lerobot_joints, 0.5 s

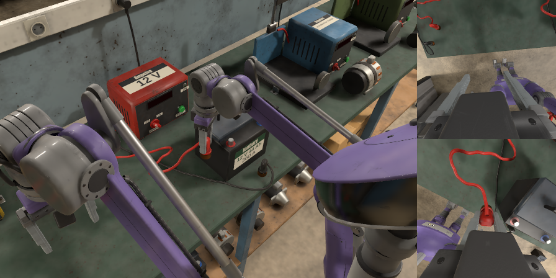R joints 2 11 76 0 83 -27, 476 -191 236, 0 0 -100, 43 -91 0, 30. L joints 14 6 38 2 83 -14, 349 254 434, 0 0 -100, 0 -100 0, 80. Torso joints 294. Camera -42 297 1010, 50 -48 -72, -67 -74 2
{"right_j1.pos": 1.8, "right_j2.pos": 11.3, "right_j3.pos": 76.5, "right_j4.pos": 0.4, "right_j5.pos": 82.7, "right_j6.pos": -27.0, "right_grip.pos": 37, "left_j1.pos": 13.6, "left_j2.pos": 6.2, "left_j3.pos": 37.9, "left_j4.pos": 1.9, "left_j5.pos": 82.7, "left_j6.pos": -13.8, "left_grip.pos": 100, "t1.pos": 293.6}

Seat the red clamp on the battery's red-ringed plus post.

{"right_j1.pos": 14.2, "right_j2.pos": 14.9, "right_j3.pos": 72.8, "right_j4.pos": 1.7, "right_j5.pos": 82.8, "right_j6.pos": -53.7, "right_grip.pos": 0, "left_j1.pos": 13.6, "left_j2.pos": 6.1, "left_j3.pos": 37.9, "left_j4.pos": 1.9, "left_j5.pos": 82.7, "left_j6.pos": -13.8, "left_grip.pos": 100, "t1.pos": 293.6}
